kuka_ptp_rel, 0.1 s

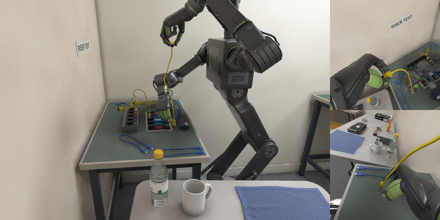R joints 53 3 -68 90 66 -66 11, 351 182 116, -34 12 -93, 36 93 -1, 16, tips 15 25 125, 15 69 126, 6 44 74, -10 40 66, -21 39 60. L joints 121 75 -68 116 -75 89 -133, 368 267 495, 6 -29 -96, -99 12 -10, 12, tips 15 -32 125, 24 -59 125, 6 -59 125, -10 -43 56, -22 -42 51. Torso joints 455. Base. Camera 500 1186 553, -10 -93 -35, -99 11 -1

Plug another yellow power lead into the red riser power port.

R: GRIP(13.6)
R: SET_thumb({thumb_x -0.1, thumb_y 3.5, thumb_z 0.0})
R: SET_index({index_x 0.0, index_y -2.8, index_z 0.0})
L: GRIP(0.0)
